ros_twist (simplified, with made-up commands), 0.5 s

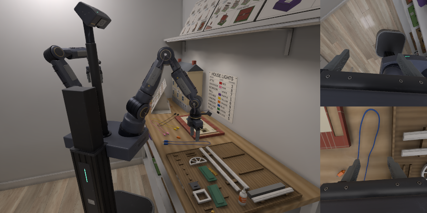R 159 -528 946, 0 0 -100, -82 -58 -1, 62. L 322 311 1230, 0 0 -100, 0 -100 0, 110. Base. Camera -807 -672 1471, 89 34 -32, 34 -94 -3

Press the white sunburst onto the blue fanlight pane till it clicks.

right_twist: {linear: {x: -0.227, y: -0.055, z: 0.004}, angular: {x: 0.00, y: 0.00, z: 0.00}}
right_gripper: {position: 0.062}
left_twist: {linear: {x: -0.001, y: 0.000, z: 0.000}, angular: {x: 0.00, y: 0.00, z: 0.00}}
left_gripper: {position: 0.110}
cmd_vel: {linear: {x: 0.000, y: 0.000}, angular: {z: 0.000}}
